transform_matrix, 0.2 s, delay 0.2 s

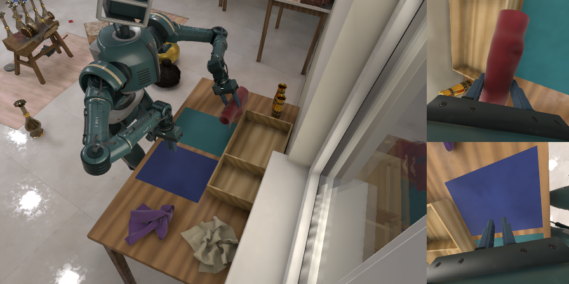R 319 -210 120, 17 -2 -99, -98 8 -17, 16. L 475 131 147, 50 -5 -86, -86 8 -50, 52. Base. Camera 708 -917 1102, -19 63 -76, 93 35 6
right matrix: -0.079 -0.982 0.171 0.319 -0.997 0.077 -0.018 -0.210 0.005 -0.172 -0.985 0.120; gripper: 0.016
left matrix: -0.094 -0.860 0.502 0.475 -0.996 0.079 -0.051 0.131 0.004 -0.505 -0.863 0.147; gripper: 0.052
base: 0.000 0.000 0.000

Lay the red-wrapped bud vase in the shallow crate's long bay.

right matrix: -0.079 -0.982 0.171 0.319 -0.997 0.077 -0.019 -0.210 0.005 -0.172 -0.985 0.120
left matrix: -0.094 -0.859 0.503 0.474 -0.996 0.079 -0.051 0.131 0.005 -0.506 -0.863 0.148; gripper: 0.046
base: 0.000 -0.004 0.000
